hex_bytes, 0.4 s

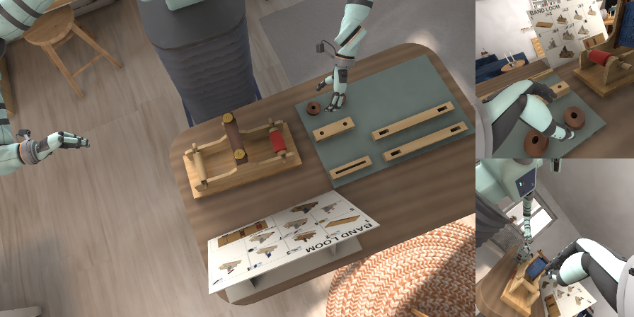R -510 865 335, 69 71 16, 69 -71 15, 0, tips 9 36 101, 18 39 104, 3 43 106. L 165 1048 525, -48 86 -15, -29 0 96, 63, tips 13 -1 105, 18 -77 105, 3 -77 105. Base. Camera 1117, -10 95 30, 99 10 0

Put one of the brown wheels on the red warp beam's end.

800800800800800800FFF8008008008008008008008008008027FA9368008008004B57FF7DB8008008218007FF815800800800800
